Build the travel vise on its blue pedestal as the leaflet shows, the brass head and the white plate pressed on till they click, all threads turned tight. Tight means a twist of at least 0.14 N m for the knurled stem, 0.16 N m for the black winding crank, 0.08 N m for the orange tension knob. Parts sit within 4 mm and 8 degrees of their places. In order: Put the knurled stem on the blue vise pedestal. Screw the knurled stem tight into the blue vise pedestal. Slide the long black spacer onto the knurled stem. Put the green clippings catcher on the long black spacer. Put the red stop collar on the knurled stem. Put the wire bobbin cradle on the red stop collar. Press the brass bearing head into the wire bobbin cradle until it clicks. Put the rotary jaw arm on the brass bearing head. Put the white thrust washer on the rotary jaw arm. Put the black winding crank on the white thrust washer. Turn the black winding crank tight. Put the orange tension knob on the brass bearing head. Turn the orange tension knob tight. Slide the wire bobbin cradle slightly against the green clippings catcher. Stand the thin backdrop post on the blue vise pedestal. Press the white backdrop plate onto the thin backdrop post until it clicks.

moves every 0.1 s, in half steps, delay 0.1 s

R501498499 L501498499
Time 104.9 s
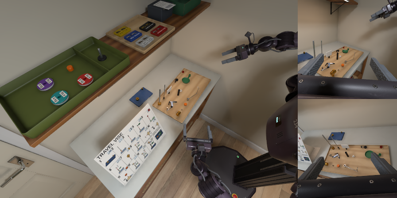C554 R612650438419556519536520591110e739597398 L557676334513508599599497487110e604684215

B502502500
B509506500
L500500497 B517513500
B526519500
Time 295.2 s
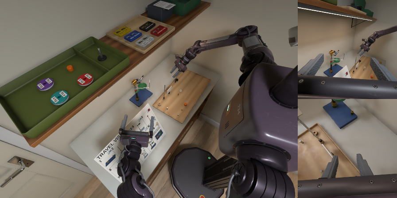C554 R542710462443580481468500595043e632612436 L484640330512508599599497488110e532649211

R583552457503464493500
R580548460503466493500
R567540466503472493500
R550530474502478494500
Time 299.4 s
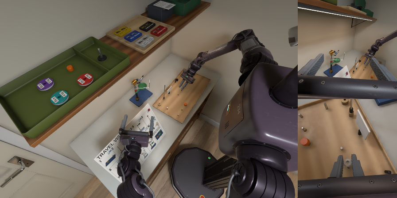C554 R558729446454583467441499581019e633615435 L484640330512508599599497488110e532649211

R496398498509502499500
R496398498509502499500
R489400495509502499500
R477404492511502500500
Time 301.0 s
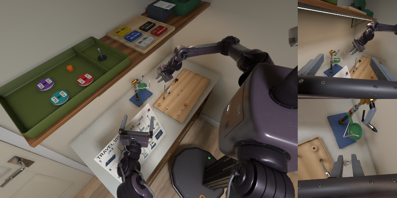C554 R506691431454585525453453574019e611628435 L484640330512508599599497488110e532649211

R489564495514504502500
R500546500508502501500
R504524502504502500500
hold
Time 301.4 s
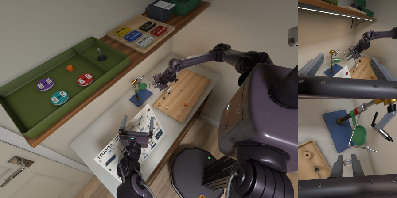C554 R501704430455582535454445570019e606635432 L484640330512508599599497488110e533649211

R502502501500500500500
hold
hold
R504498500
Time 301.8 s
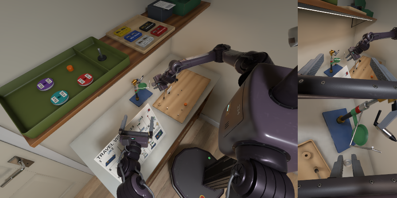C554 R501705430455582536455444569019e605636432 L483640330512508599599497488110e533649211

hold
R504498500
R504500500
hold
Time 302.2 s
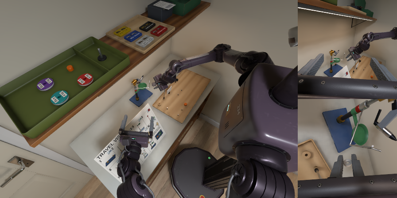C554 R501705430455582536455444569019e606636432 L484640330512508599599497488110e533649211

hold
R502498501
hold
Re494490504
Re487476510
Re481466514
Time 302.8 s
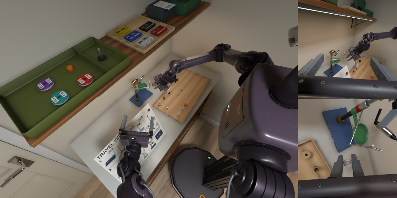C554 R501705430455582536455444569019e606635432 L484640330512508599599497488110e533648211

Re479464513
Re480466511
Re478464510
R503498497e477464508
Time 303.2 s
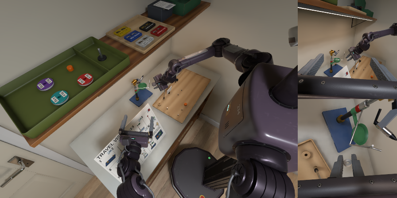C554 R501705430455581536455444569019e602627435 L483640330512508599599497488110e533648211

Re477462508
Re476466505
Re473466502
Re473464502
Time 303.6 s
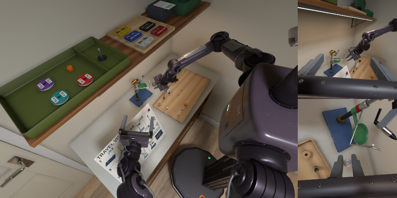C554 R502705430455581536455444569019e598618437 L484640330512508599599497488110e533649211

Re474466500
Re472462499
Re467460495
Re466458494
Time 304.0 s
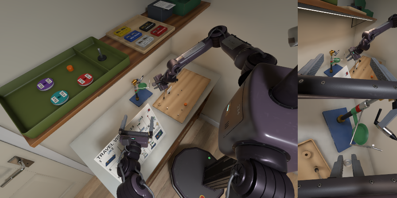C554 R501705430455581536455444569019e593610437 L484640330512508599599497488110e533648211

Re463456491
Re462458488
Re463458484
Re464460482
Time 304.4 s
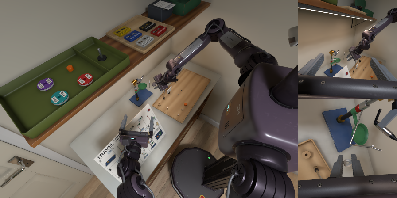C554 R501705430455581536455444569019e586600435 L484640330512508599599497488110e533649211

hold
hold
hold
R502480501502500501500
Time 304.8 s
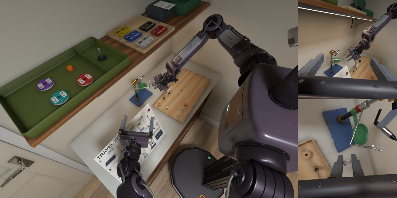C554 R501705430455581536455444569019e582595433 L483640330512508599599497488110e533649211

R500456500504500500500e517500507
R498430499506502501500e531508513
R500412500509504499500e530506511
R492400499513504499500e504488500
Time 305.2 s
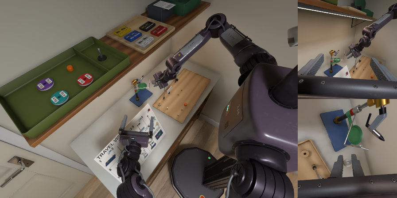C554 R501696430455580539455442568019e587595435 L483640330512508599599497488110e533648211

R478402495515504500500
R452418486520506500500
R429438478525506498500
R412460471527506498500
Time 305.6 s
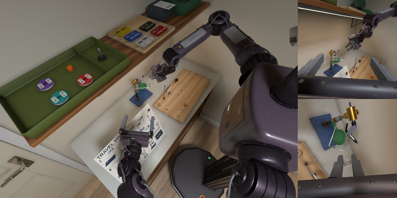C554 R496676429456575549457435563019e582591433 L484640330512508599599497488110e533648211

R408480467526508500500
R408492467526508500500
R409498468526506500500
R413512469525506502500
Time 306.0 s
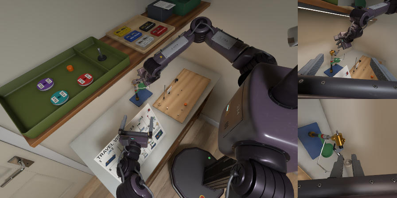C554 R475670423460565565459424551019e557591415 L483641330512508599599497488110e533648211

R420530473525506502500
R445554481523504501500
R470570489519502502500
R487562499513500501500
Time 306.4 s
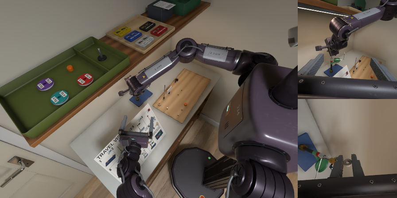C554 R457677417464551578462416538019e540603392 L483640330512508599599497488110e533648211

R497542501506500501500
R503522503
hold
hold
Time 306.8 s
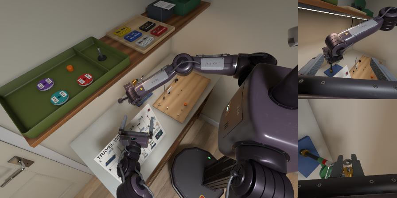C554 R455688416464546581462413533019e538613383 L483640330512508599599497488110e533648211

hold
hold
hold
hold
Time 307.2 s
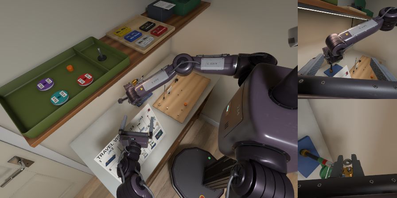C554 R455688416464546581462413533019e538613383 L483640330512508599599497488110e533648211

R506500502
hold
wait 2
R506496507497502503500
R511492511493504506500
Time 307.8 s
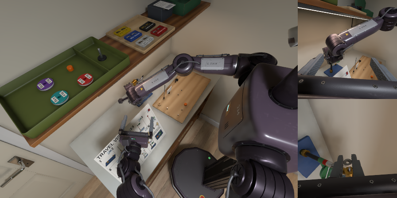C554 R455688416464546581462413533019e538613383 L483640330512508599599497488110e533648211

R515492515493502506500
R518496519496502505500
R516498518
R516500513
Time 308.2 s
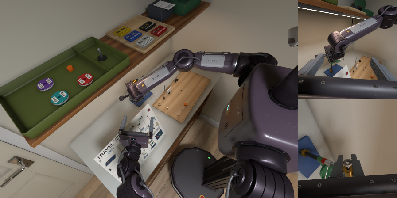C554 R457687419464548580466414537019e540611389 L483640330512508599599497488110e533648211

hold
R506498502
hold
hold
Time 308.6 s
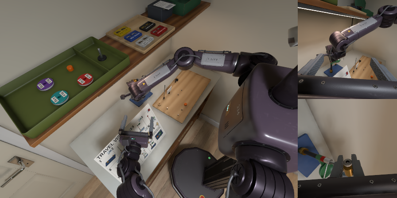C554 R459687421464548580466414537019e540610391 L483640330512508599599497488110e533648211

R511500509
R515500515499500502525
hold
R506498502500500500500
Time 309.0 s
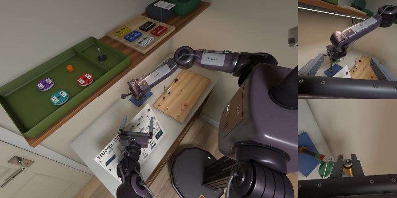C554 R460687422464548580467413537019e541609393 L483640330512508599599497488110e533648211

hold
R504498500
hold
hold
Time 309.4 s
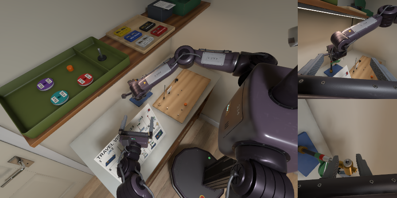C554 R460687423464548580466414537044e541609393 L483640330512508599599497488110e533648211

hold
hold
R510488487
R520476474
R545462482491496501500
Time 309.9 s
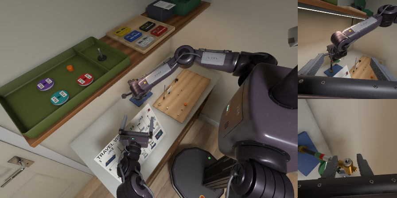C554 R461687422464548580467413537044e541609393 L483640330512508599599497488110e533648211

R569452497481494503496
R584448516477492503500
R590450528474492504494
R590448530472492503500
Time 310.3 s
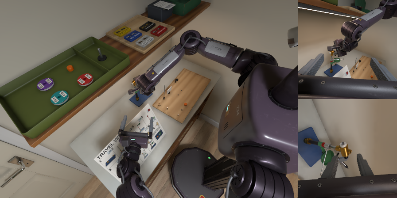C554 R473677420459556572466418545040e551597409 L483640329512508599599497488110e533648211

R589448527472490503500
R587448524472490503500
R587450524471492503497
R587462526469494506500
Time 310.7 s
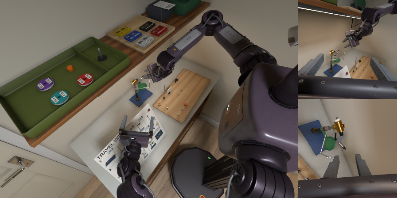C554 R493666426453568556465427559038e578587430 L484640330512508599599497488110e533648211

R581480528467498510500
R566506528466504514500
R547530527468510514500
R529552523471516516500
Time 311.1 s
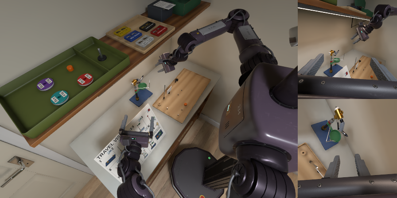C554 R510661432447576537469441575035e613594439 L484640330512508599599497488110e533648211

R516566520473518517497
R508574517475520518500
R506576518477522518500
R506578518476524516500
